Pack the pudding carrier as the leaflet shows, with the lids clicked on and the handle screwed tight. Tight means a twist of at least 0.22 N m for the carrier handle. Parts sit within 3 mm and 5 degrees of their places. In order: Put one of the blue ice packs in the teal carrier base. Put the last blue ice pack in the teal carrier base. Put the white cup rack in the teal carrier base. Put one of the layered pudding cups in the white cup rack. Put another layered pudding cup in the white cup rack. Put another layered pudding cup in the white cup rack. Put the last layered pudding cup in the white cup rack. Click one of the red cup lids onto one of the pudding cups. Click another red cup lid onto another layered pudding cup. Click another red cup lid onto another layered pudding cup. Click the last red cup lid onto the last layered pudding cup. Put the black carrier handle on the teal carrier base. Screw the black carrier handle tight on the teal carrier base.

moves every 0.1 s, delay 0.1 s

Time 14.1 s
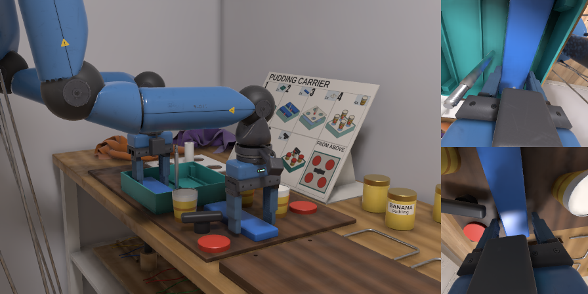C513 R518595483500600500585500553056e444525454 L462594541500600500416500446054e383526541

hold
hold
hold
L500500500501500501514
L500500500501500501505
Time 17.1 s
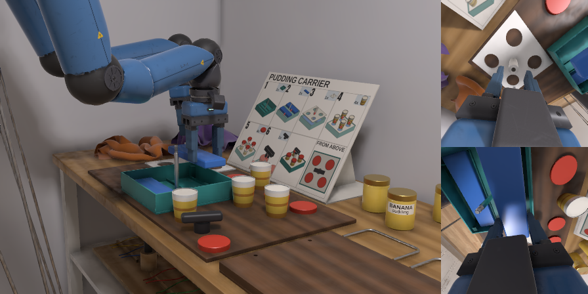C513 R494578537500600499585500552054e449522472 L482573602511599495463499407045e408518561

R500510501
R500504500 L499500500
hold
hold
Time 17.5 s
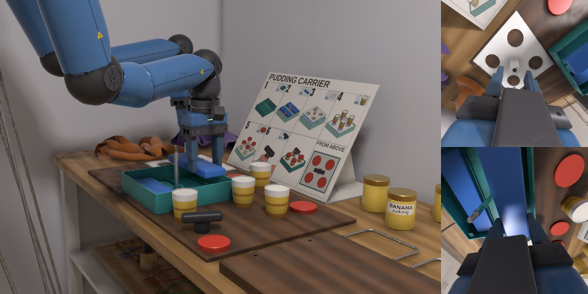C513 R494581537500600500585500552054e448522472 L482573602512599495463500407045e408518561

hold
R500507500501500500500 L498510499501499500500
R500516500 L497520498
R500522499 L498527499
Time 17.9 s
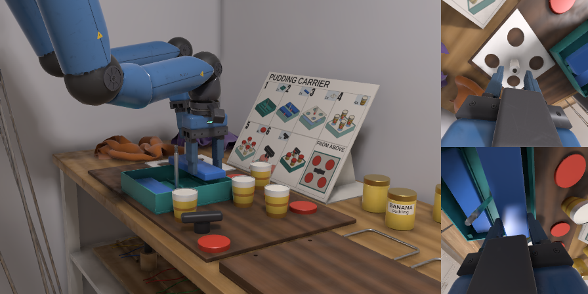C513 R494583537500600500585500552054e448522472 L481577602511599496464500407045e408518561

R500524500 L500528500
R500520500 L500521500
R499513500 L500512500500500500474
R499505500 L500505500
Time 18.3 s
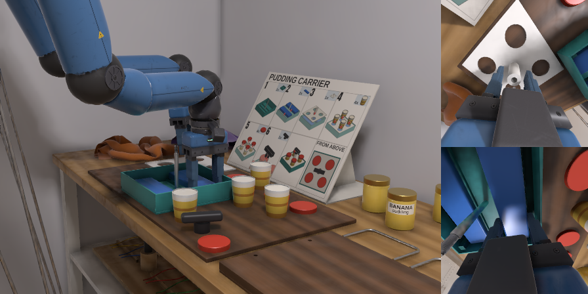C513 R494594537500600500585500552054e449522472 L481588602511599496464500407045e408518561

L499501500
L499500500
hold
hold
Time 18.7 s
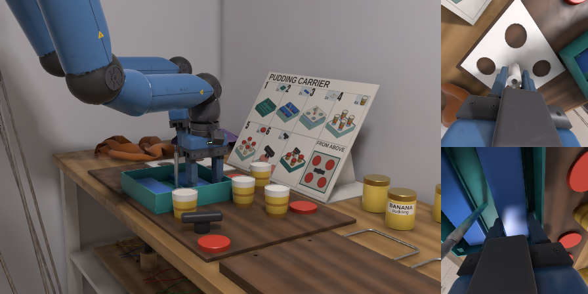C513 R494594537500600500585500552054e449522472 L481588602511599496464500407027e408518561

hold
hold
L500500499500500500493
L500500499500500500504
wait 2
R500500500500500500514
R500500500500500500505
